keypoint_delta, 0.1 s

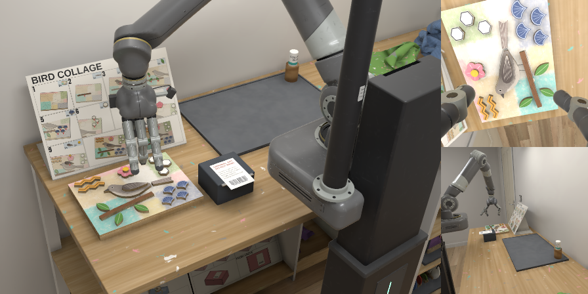R -188 947 1275, 0 100 -2, 29 -2 -96, 98, tips 0 -62 176, 30 121 161, 0 60 178, -30 124 158. Base. Camera 1136, 2 60 80, 100 -3 0

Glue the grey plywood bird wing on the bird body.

R528496495501500508503502499t500499500i500505495m500500500r500501500 B500500500
